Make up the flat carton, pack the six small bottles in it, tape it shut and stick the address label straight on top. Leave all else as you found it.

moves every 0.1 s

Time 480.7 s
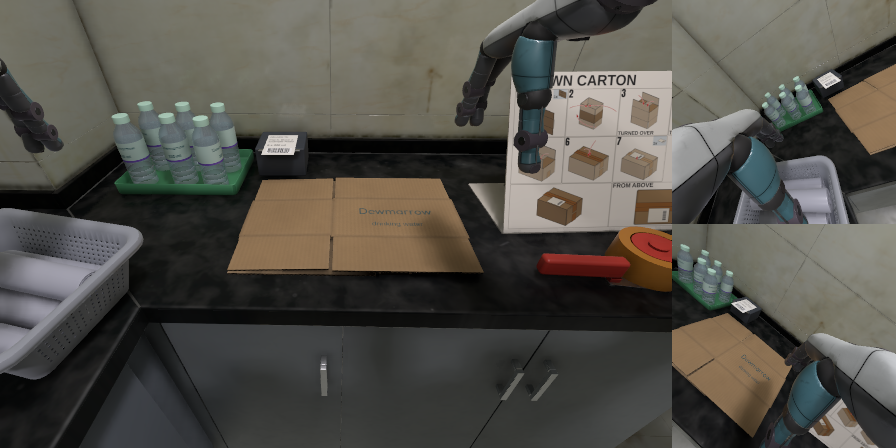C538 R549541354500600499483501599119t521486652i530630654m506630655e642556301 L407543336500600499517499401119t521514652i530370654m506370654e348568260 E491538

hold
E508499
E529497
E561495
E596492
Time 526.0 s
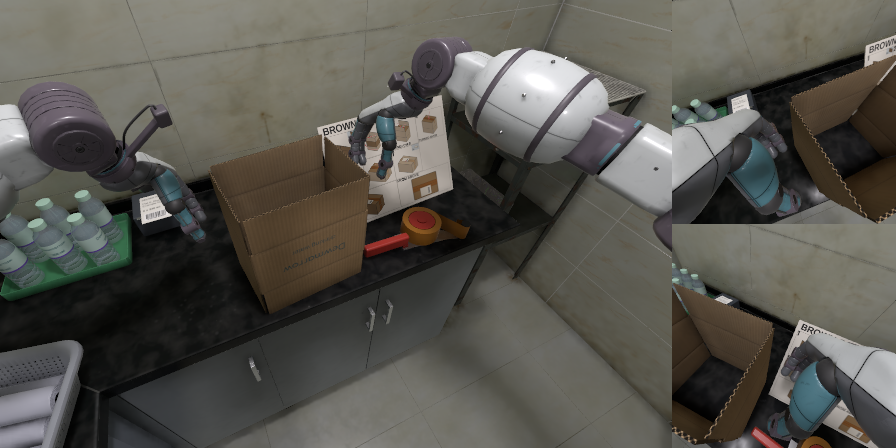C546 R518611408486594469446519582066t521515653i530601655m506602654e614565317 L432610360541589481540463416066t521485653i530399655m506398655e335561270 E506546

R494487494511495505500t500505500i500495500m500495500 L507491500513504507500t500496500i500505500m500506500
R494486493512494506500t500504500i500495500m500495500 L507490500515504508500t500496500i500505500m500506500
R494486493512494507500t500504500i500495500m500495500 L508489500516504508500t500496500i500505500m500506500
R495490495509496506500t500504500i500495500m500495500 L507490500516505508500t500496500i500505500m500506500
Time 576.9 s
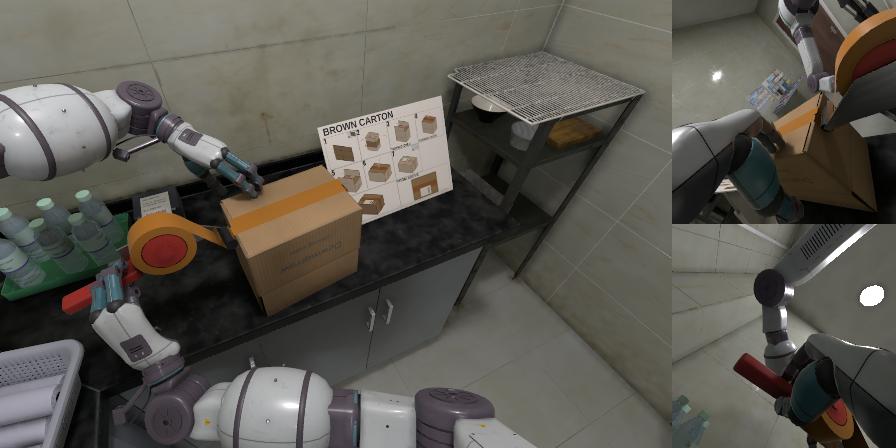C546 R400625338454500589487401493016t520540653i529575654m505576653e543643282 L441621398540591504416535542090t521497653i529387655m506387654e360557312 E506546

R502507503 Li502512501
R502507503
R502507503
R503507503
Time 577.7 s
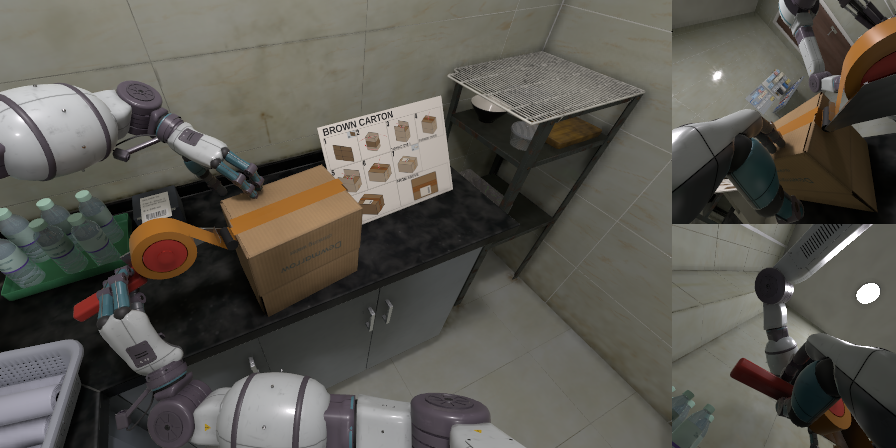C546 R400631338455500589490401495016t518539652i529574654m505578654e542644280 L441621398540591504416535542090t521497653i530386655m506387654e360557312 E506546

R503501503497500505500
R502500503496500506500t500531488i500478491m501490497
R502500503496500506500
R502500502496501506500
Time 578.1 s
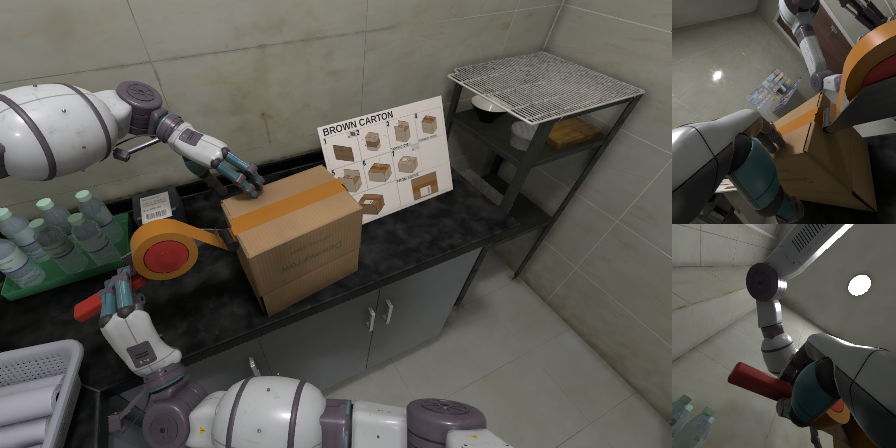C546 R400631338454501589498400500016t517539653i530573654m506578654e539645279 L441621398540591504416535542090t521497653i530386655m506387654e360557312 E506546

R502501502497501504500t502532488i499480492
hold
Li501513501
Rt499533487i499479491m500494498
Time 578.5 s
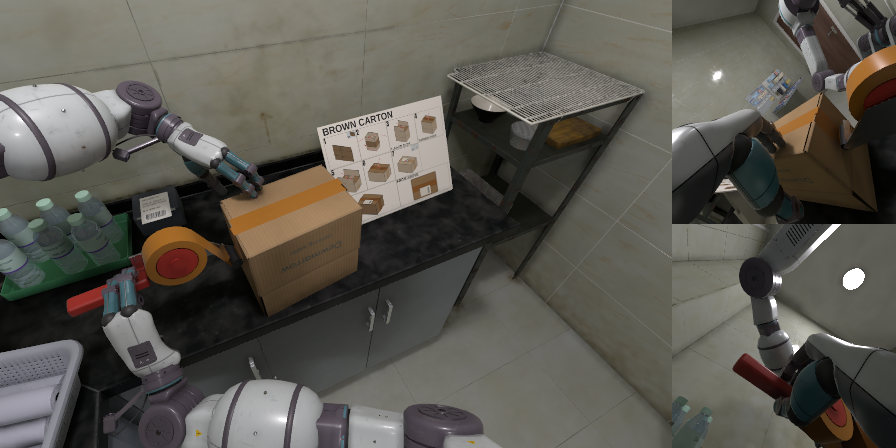C546 R400631339455502589502400503016t521538653i531574654m506575654e538646277 L440621398540591504416535542090t521497653i530387655m506387654e360557311 E506546

hold
R499498500
R495491498500500501500
R491481496499499502500
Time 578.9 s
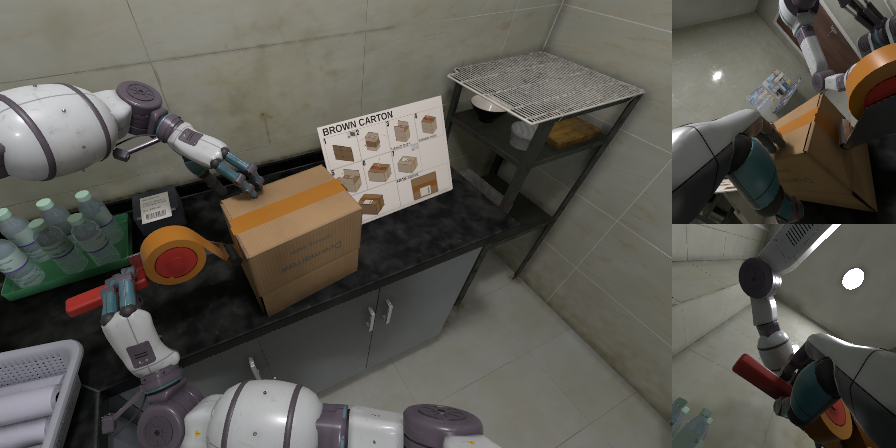C546 R400631338455501589502400503016t521538653i532574654m506575654e538646277 L441621398540591504416535542090t521497653i530387655m506387654e360557312 E506546

R495466498497499505500
R504454503495499508500
R509447506494499511500
R511447507494499511500e498498503
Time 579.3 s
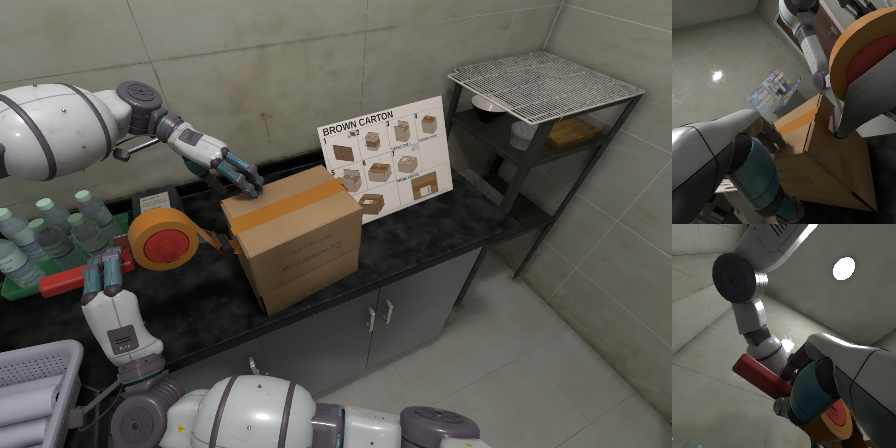C546 R400614338453503588514402510016t521538653i532574654m506575654e536646276 L441621398540591504416535542090t521497653i530387655m506387654e360557312 E506546

R513453507493500512500e499492513
R515460507492500514500e499490517 Li502512500
R517466507492500515500e499488520
R517468506491500515500e498491516
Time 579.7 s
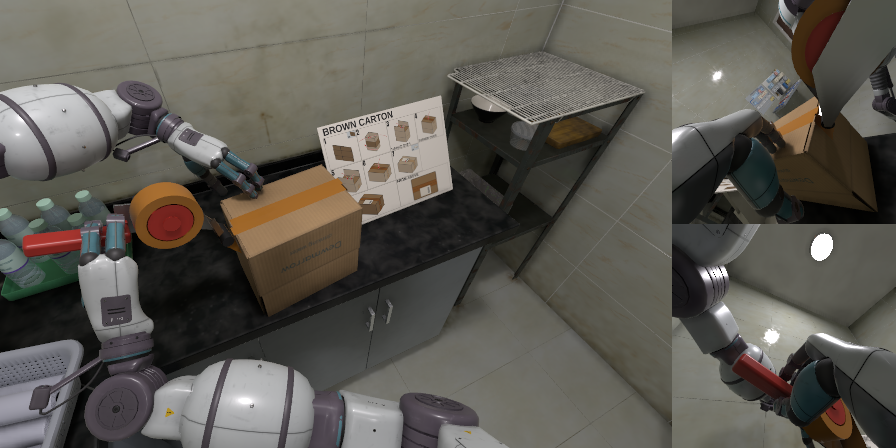C546 R405597341452504588533408522016t521538653i532574654m506575654e536643281 L441621398540591503416535542090t521497653i530387654m506387654e360557312 E506546

R517468506491501515500t500533487m500494497e497487519
R517468505491501516500e497483523
R518468505491501516500e497482523
R519469506491500515500e498484521 Li501512501
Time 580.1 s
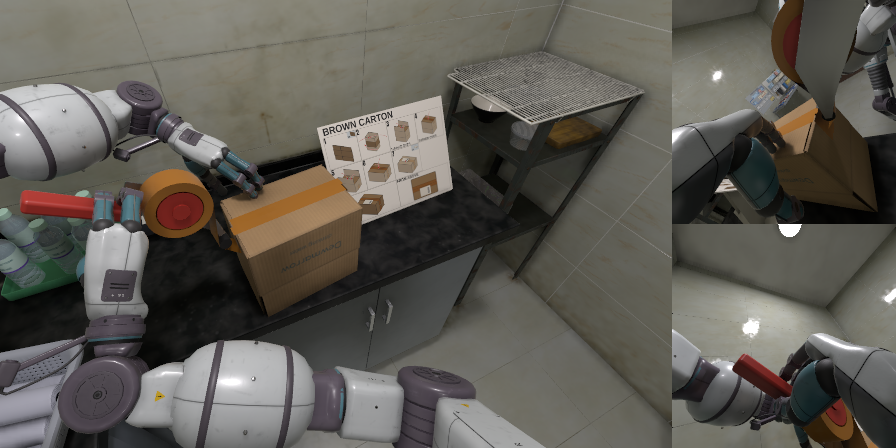C546 R413584342451505587552422534016t521538653i532574654m505575654e535637289 L441621398540591504416535542090t521497653i530387654m506387654e360557312 E506546

R522469506491501515500e500482523
R525468505491501515500e502478528
R526468504491501515500e503475529
R527469504491501515500e502480522
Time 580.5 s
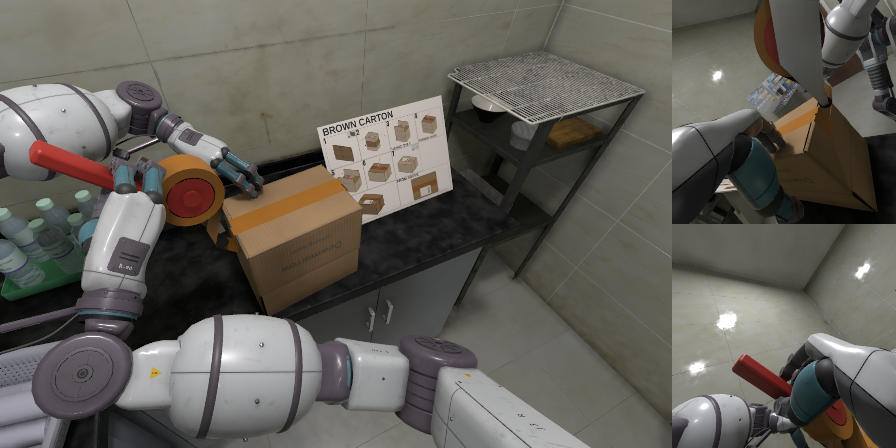C546 R421573344450506587566438542016t521538653i532574654m505575654e536630299 L441621398540591504416535542090t521497653i530387654m506387654e360557311 E506546

R527469504491501516500e501479521
R526469504491501515500e502477523
R523472504492500513500e502475524 Li501513501
R519478504493501510500e502478520
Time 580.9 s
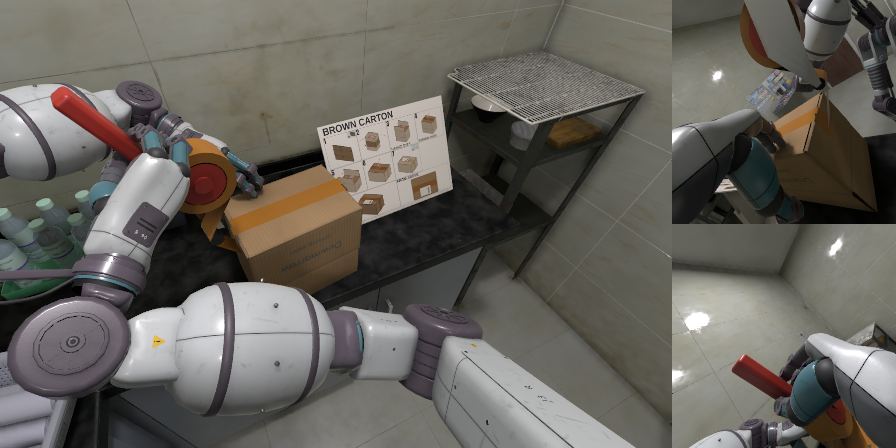C546 R431561345449506586577459549016t521538653i532574654m505576654e537621307 L441621398540591504416535542090t521497653i530387654m506387654e360557311 E506546

R511488503496501506500e501486512
Rt502533487e499493505
hold
hold
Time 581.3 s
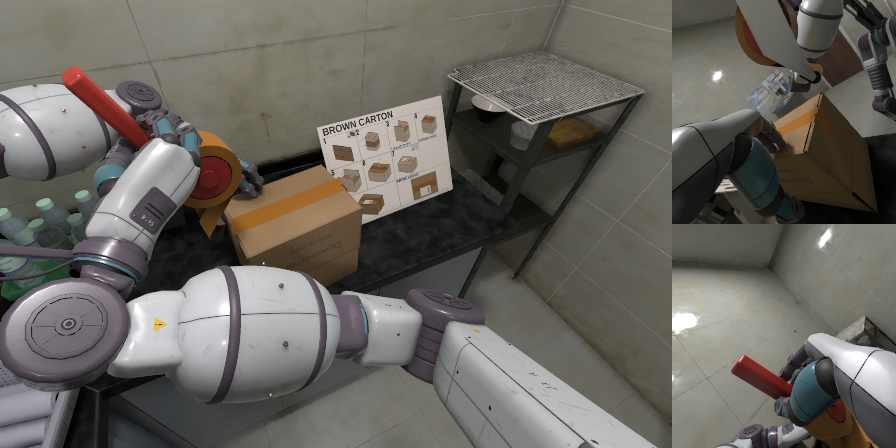C546 R435557346449506586580468550016t520539653i532574654m505576654e537618310 L440621398540591504416535542090t521497653i530387655m506387654e360557312 E506546

R508499506499500500500e511490509 L499505500
R519499511498500501500e523483515 L499501500
R534498519498500502500e536490510 L499493500
R545500523497500502500e539513491 L499485501i501510501
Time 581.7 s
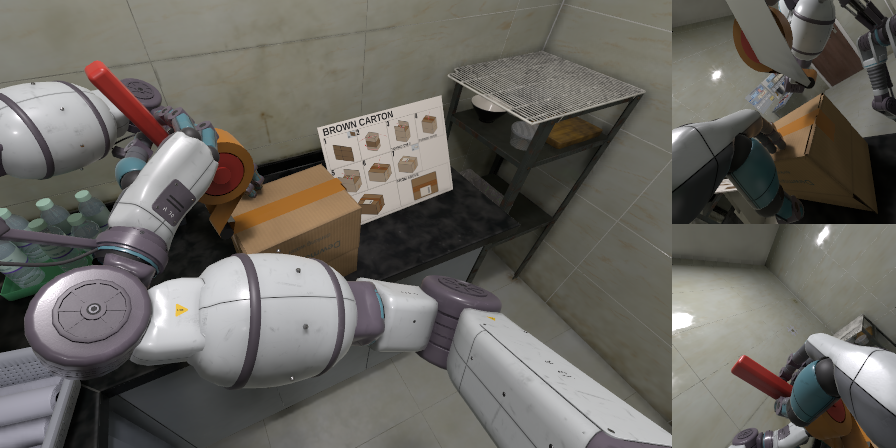C546 R440556348449507586581470551016t520539653i532574654m505576654e545614313 L441621398540592504416535542088t521497653i530391655m506387654e360556311 E506546

R552500526496500502500t503533487i497478490e544521484 L498476502i501504500
R554499525496500502500e547513486 L497469505i500493500
R555498525497501502500e550503491 L494466509i499489499
R554500526496501503500e550500491 L492467514i499490499
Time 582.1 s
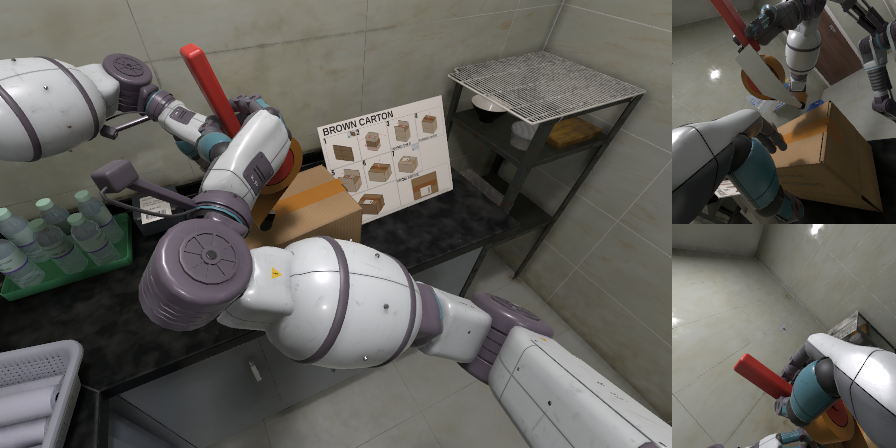C546 R460556358448511585582476553016t520539653i529575654m505576654e563620308 L439611400538592505415532542086t521497653i531395656m506387654e359551311 E506546

R554501527496501503500e550500490 L492474513
R554500528496500503500e549498489 L494482510
R554500527496500502500e549497487 L496492505
R553499526496500502500e547495486
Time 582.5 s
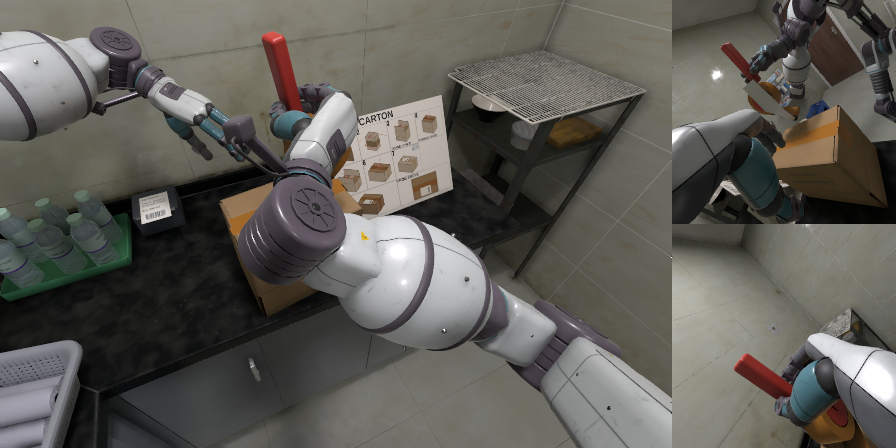C546 R484557371448514584583484554016t520539653i528575654m505576654e583619303 L436600404538592505415532542090t521497653i530387655m506387654e361548313 E506546

R553499525496501502500e546493485 L500500499
R554500526496501503500e545492484
R554499526496501503500e544490483
R553501526496500502500e542490481
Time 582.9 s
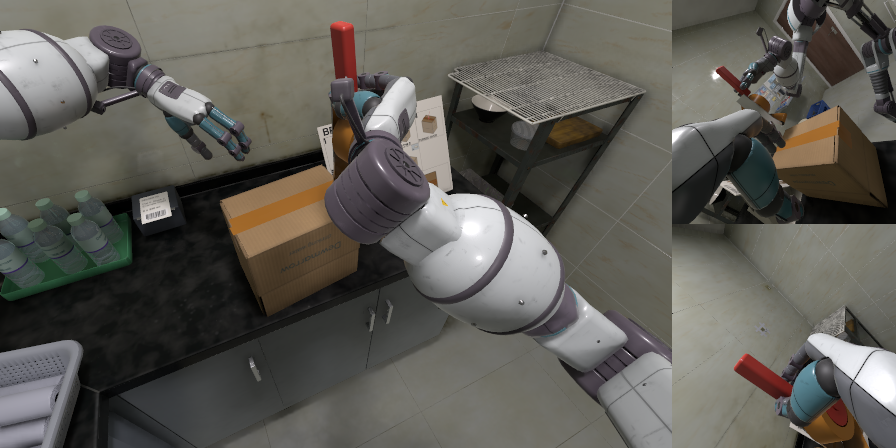C546 R505557381447517583583491554016t520539653i528575654m505576654e601616297 L436600404538592505415532542090t521497653i530387655m506387654e361548313 E506546

R548509524496500502500t505532487i501476490e539493478
R543521521497501502500e535499474
R535534516498501502500e529505470
R529544514498501501500e524510466
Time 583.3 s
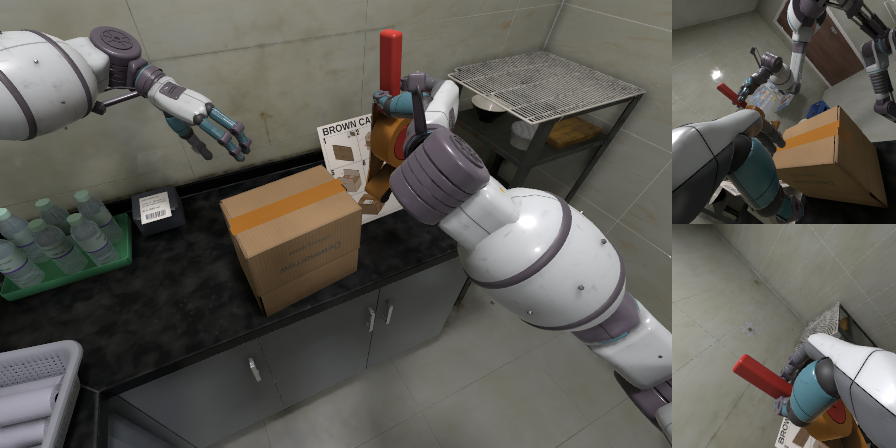C546 R523564390447519583584496554016t520539653i531574654m505577654e615615287 L436600404538592505415532542090t521497653i530387655m506387654e361548313 E506546

R526551512498500501500e521511465
R526552513498500501500e518510467
R526553512498500501500e517509469
R525551512498500501500e514507472
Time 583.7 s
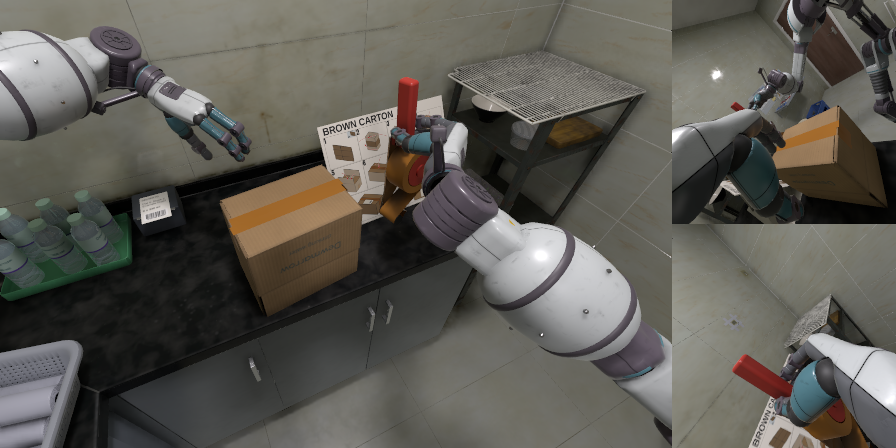C546 R533585396446520582584500555016t520539653i531575654m505577654e623619274 L436600404538592505415532542090t521497653i530387655m506387654e361548313 E506546

R522547511497498499500e515501476
R518541509495495498500t506532488e517494481
R512531506494491495500e523483489
R507524504492487493500
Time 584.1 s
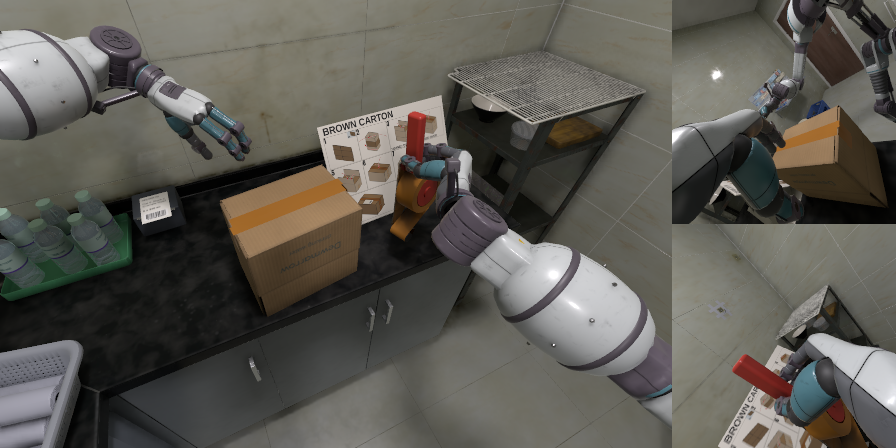C546 R540602399442526577580501560016t520539653i531575654m505577654e630618266 L436600404538592505415532542090t521497653i530387655m506387654e361548313 E506546

R503518503491485492500
R502517502490484491500
R501516501491483490500
R501516502492483489500
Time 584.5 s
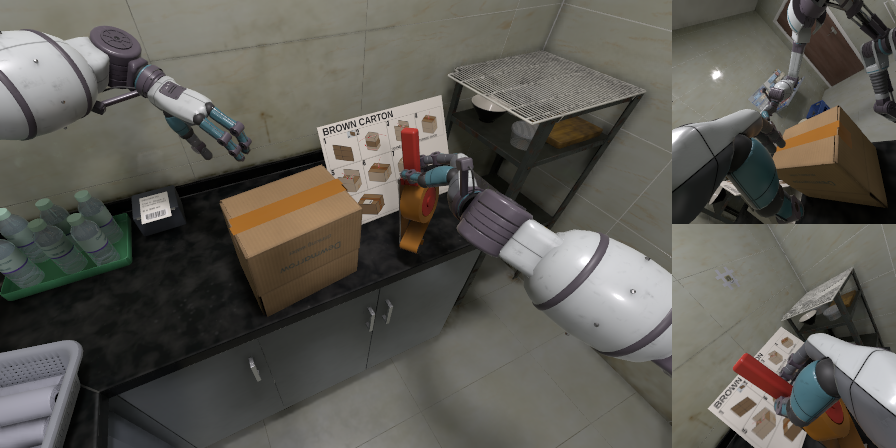C546 R541610400432540562568501573016t521539653i531575654m505577654e640606266 L436600404538592505415532542090t521497653i530387655m506387654e361548313 E506546

R500516502492483489500e520460510
R500516502493483489500
R501515502493483489500
R500516501494483488500
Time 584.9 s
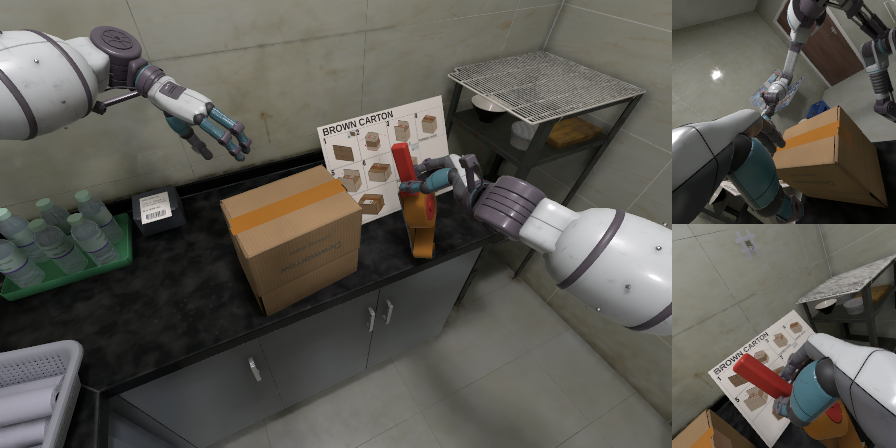C546 R541619400427556539547501588016t521539653i531575654m505577654e646592271 L436601404538592505415532542090t521497653i530387655m506387654e361548313 E506546

R499515502495483487500
R499516502496483487500
R499516502496483487500t507532487m501492496
R499516502496483487500
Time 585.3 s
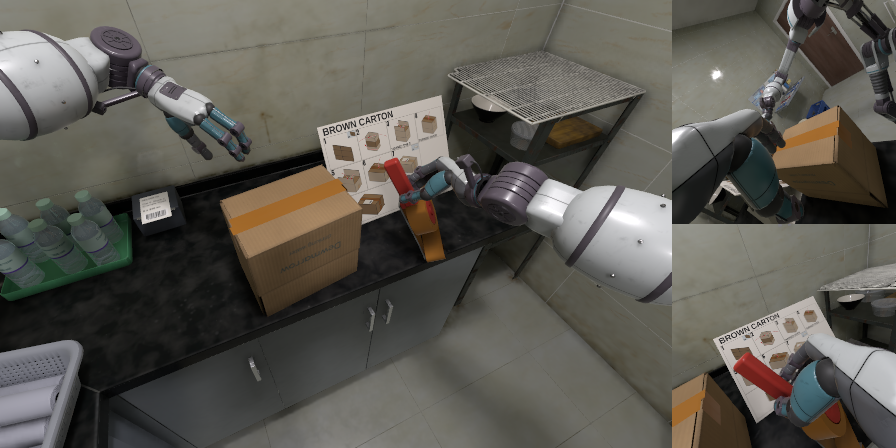C546 R541627400431570519526500596016t521539653i531575654m505577654e647581277 L436601404538593505415532542090t521497653i530387655m506387654e361548313 E506546

R499515502497483487500
R498516502499483486500e494476522
R498516502500483486500
R498516502500483486500
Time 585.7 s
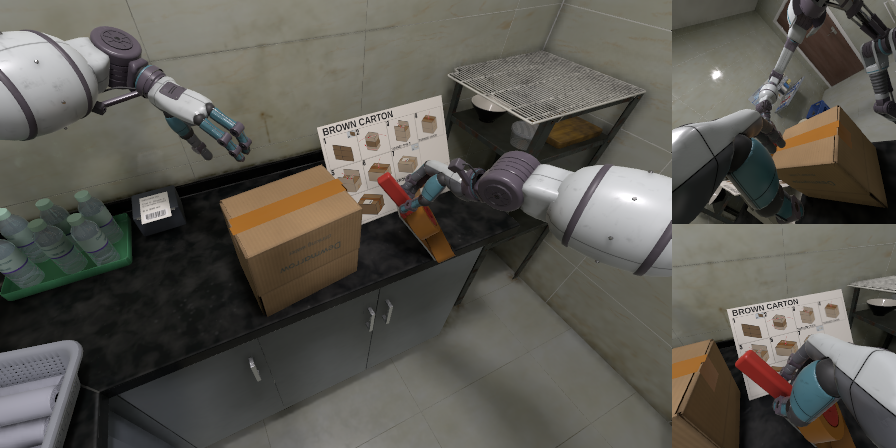C546 R540634400441581502503500600016t523539653i531575654m506576654e645572285 L436601404538593505415532542090t521497653i530387655m506387654e361548313 E506546

R499516501500484486500
R497517501501484486500
R497517501502484486500
R498519501503484486500
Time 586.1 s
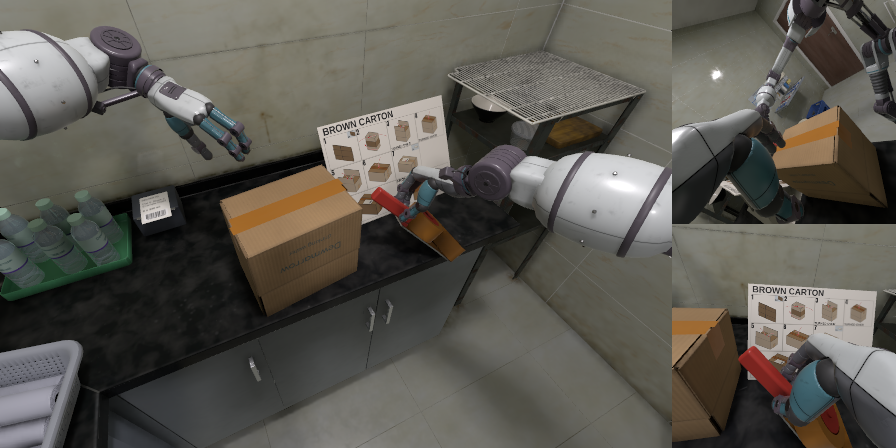C546 R540642400458590491481501598016t525540653i531576655m506575653e640569292 L436601404538593505415532542090t521497653i530387655m506387654e361548313 E506546

R498520500504486486500t502531488i498474489m500494498
R497523500505489485500
R497526499506493483500
R497528499507496482500e488504511
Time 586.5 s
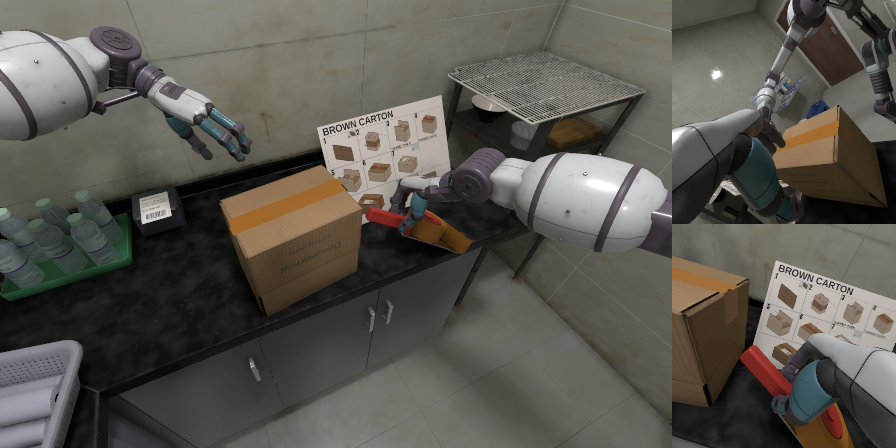C546 R540650400476597490467501594015t526540653i530577655m506575653e636569297 L436601404538593505415532542090t521497653i530387655m506387654e361548313 E506546

R496529499508499483500e488506510
R497528499508500485500t500531488
R497526498506500486500
R498523499506500488500
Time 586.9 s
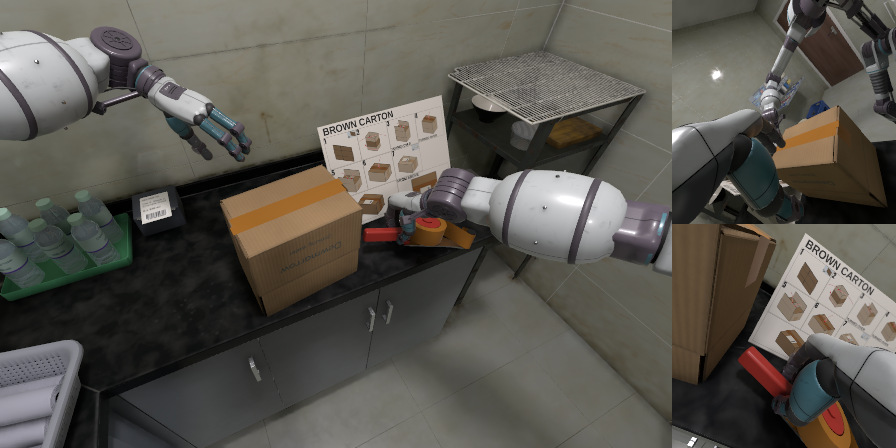C546 R541662400499600499465500594016t525540652i530577655m505575653e631573301 L436601404538592505415532542090t521497653i530387655m506387654e361548313 E506546

R498517500505500491500
R499513499503500493500
R499507499502499496500
hold
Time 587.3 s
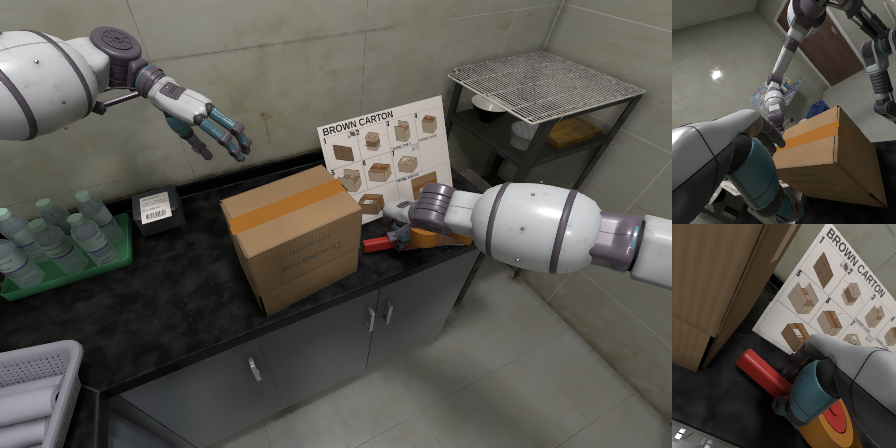C546 R540668400511599504465500594016t524540653i530576655m505575653e628577303 L436601404538592505415532542090t521497653i530387655m506387654e361548313 E506546

hold
Rt500531488
hold
R500500501499500501500t500516495i499486495m500497499
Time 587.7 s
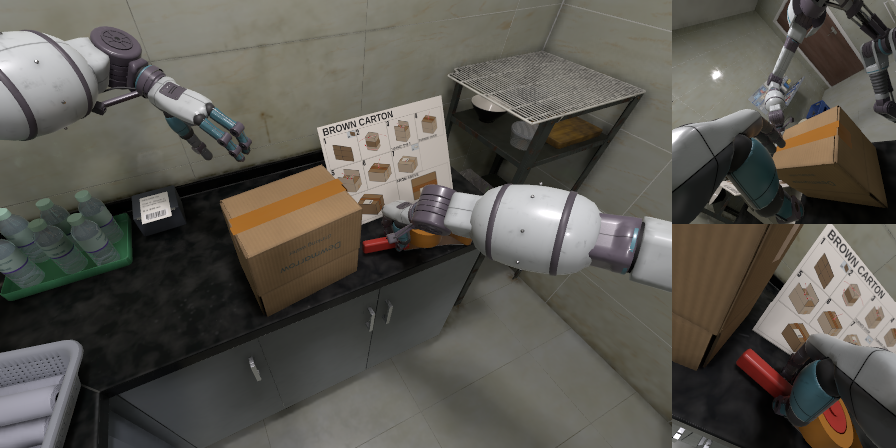C546 R540668400512599505465499594016t524540653i530576655m505575653e628577303 L436601404538592505415532542090t521497653i530387655m506387654e361548313 E506546

Rt501500500i500500501m500499500
Rt500499500i500501500m500501500
R500500500
Rt500501499i500501499m500502500
Rt500500499m500502500
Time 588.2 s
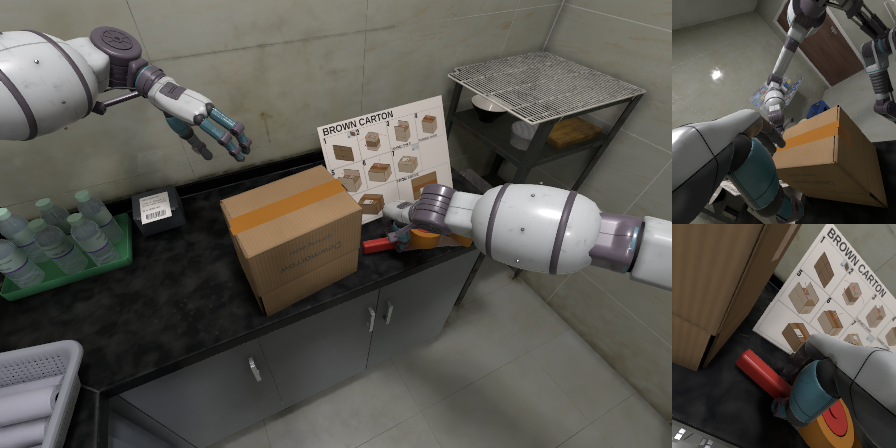C546 R540669400511599505465500594020t524537653i530578655m505576653e628577303 L436601404538592505415532542090t521497653i530387655m506387654e361548313 E506546

Rt500496500i500505500m500505500
Rt498492500i500510500m500509501
Rt498489501i500511500m500511501
Rt498493500i500507500
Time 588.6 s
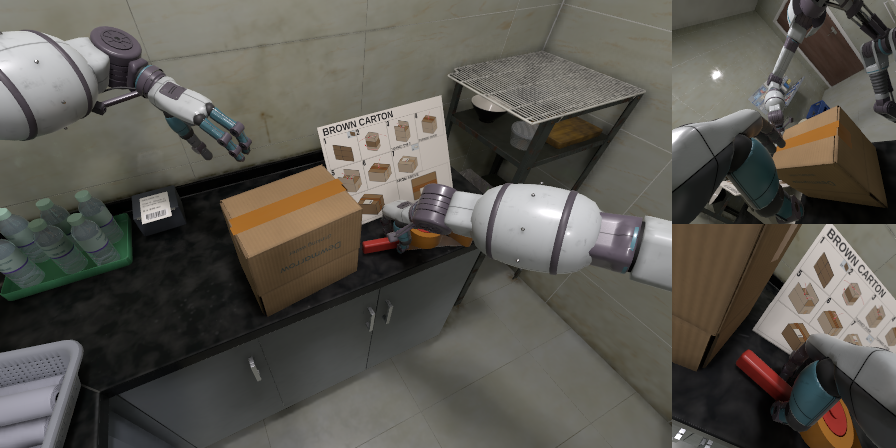C546 R540668400511599505465500594032t523532653i530585655m505583654e628577303 L436601404538592505415532542090t521497653i530387655m506387654e361548313 E506546

hold
Rt499500500
Ri499500500
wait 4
R500500499
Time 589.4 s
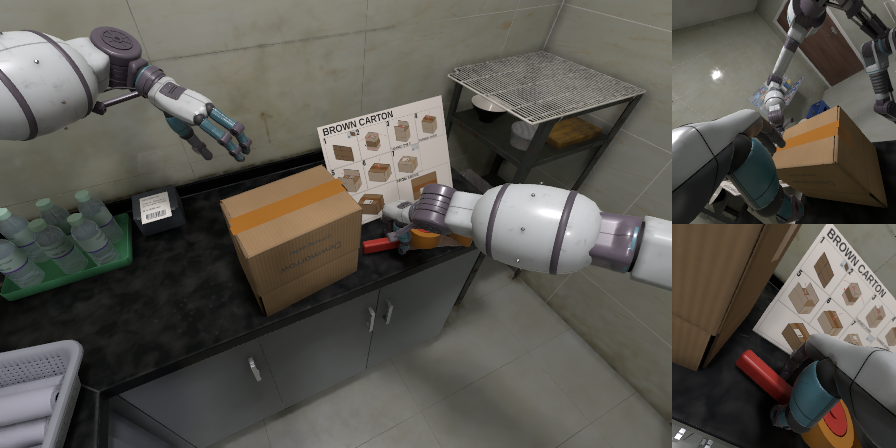C546 R540668400511599505465500594042t522527653i529590655m505589654e628577303 L436601404538592505415532542090t521497653i530387655m506387654e361548313 E506546

hold
hold
hold
R500495500t500498500i500501500m500502500 L502502501498499499500t500497500i500502500m500502500
R500488500t500495500i500505500m500506500 L504505503495496498500t500494500i500505500m500505500e503510502
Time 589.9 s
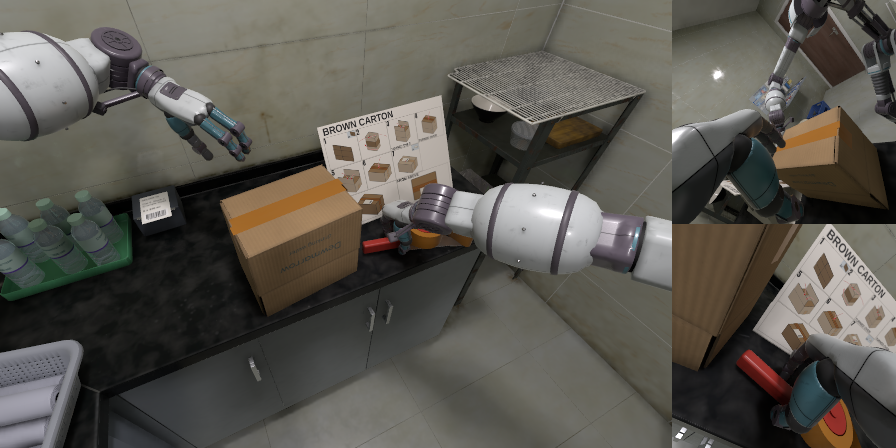C546 R540667400511599505465499594044t522526653i529590655m505590654e628577302 L437601404538592503415534541088t521496653i530388655m506388654e361548313 E506546

R500475500t500491500i500508500m501509500e506485501 L507509505491493496500t500494500i500505500e505519503
R500466499t500489500i500510500m501510500e508480501 L508512506488490495500t500494500i500505500m500505500e506524503
R499458496501501501500t500490500i500509500m500509500e510479497 L510513507486489494500t500495500i500505500m500505500e507526502
R499458491503503501500e513484492 L510513507486488493500t500500501i500501500m499500500e507527501
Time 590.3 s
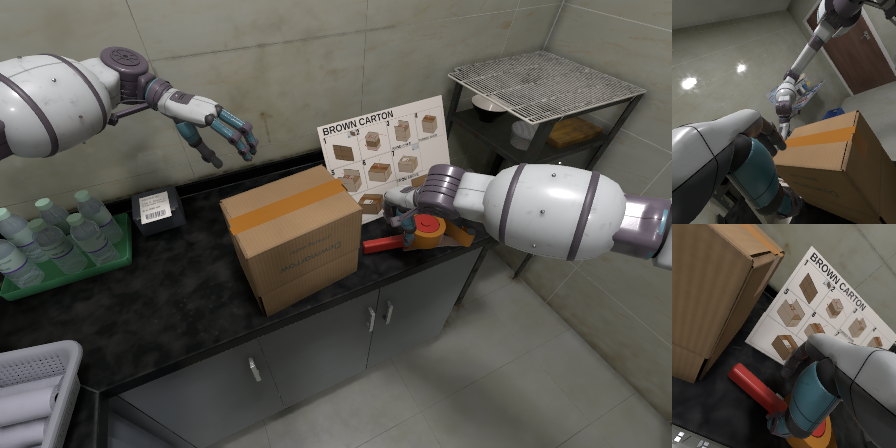C546 R540656399511599506465498594064t522516653i530600655m506600654e631570302 L440605406544590495414543525076t521489653i530394655m506393654e364556315 E506546

R498466480507506502500e516495485 L511514506486488493500t500493500i500505500m500502500e506528500
R496476471510508503500m500501500e518506479 L511515506486488494500t500499500i500502500e505528498
R494483465512510505500e517515476 L510515506486488494500t500497500i500503500e505528497
R492484464514512505500e513519477 L511514507486488493500t500501500i499500500m500502500e505527496
